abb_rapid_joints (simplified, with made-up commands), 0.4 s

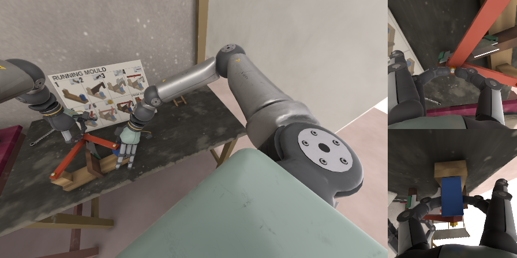R joints 94 36 -112 105 -27 8 -12, 539 33 68, 10 70 -71, -99 13 0, 30, tips 0 -25 128, 23 87 141, 0 23 130, -23 77 145. L joints 109 4 -132 53 -66 39 108, 687 126 110, 0 0 -100, -84 54 0, 7, tips 0 13 128, 23 -93 137, 0 -12 131, -23 -95 136. Torso joints 686. Base. Camera 114 -48 586, 48 -39 -79, -63 -78 0
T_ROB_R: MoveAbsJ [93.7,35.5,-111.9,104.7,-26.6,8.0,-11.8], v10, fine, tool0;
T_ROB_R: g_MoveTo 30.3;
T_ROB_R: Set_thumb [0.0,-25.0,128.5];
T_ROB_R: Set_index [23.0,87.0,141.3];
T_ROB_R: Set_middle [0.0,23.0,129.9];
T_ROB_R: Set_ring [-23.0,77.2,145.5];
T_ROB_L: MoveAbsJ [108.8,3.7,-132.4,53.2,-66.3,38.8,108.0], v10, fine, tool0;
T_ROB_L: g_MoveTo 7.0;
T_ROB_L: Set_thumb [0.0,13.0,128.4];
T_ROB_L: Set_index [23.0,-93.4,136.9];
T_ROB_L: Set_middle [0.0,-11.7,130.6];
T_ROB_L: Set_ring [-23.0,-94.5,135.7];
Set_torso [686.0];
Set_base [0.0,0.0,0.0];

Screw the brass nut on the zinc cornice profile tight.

T_ROB_R: g_MoveTo 15.7;
T_ROB_R: Set_thumb [0.0,-17.3,124.8];
T_ROB_R: Set_index [23.0,89.6,140.0];
T_ROB_R: Set_middle [0.0,10.0,123.9];
T_ROB_R: Set_ring [-23.0,78.0,145.0];
T_ROB_L: MoveAbsJ [108.4,3.7,-131.9,53.0,-66.6,38.3,100.3], v10, fine, tool0;
T_ROB_L: g_MoveTo 0.0;
T_ROB_L: Set_thumb [0.0,-11.6,107.5];
T_ROB_L: Set_index [23.0,-85.3,141.6];
T_ROB_L: Set_middle [0.0,25.3,91.7];
T_ROB_L: Set_ring [-23.0,-84.8,142.5];
Set_base [0.0,0.1,0.0];
